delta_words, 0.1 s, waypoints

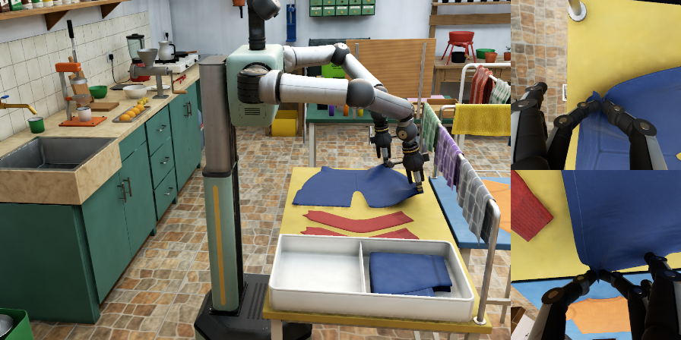R 599 789 1719, 27 96 -5, 16 0 99, 0, tips 0 -7 143, 23 78 145, 0 11 145, -23 77 145. L 555 813 2051, 17 98 -2, -15 0 -99, 0, tips 0 17 144, 23 -78 145, 0 0 145, -23 -87 141. Base. Camera 869, -1 37 93, 100 4 0

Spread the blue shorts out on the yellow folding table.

R left 11 up 26 away 1 tipaway 0 close 1t500526482i500501500m500457467r500501500 L left 7 up 17 away 1 tipaway 0 open 1t500468482i500500500m500541463r500498499 B499500500
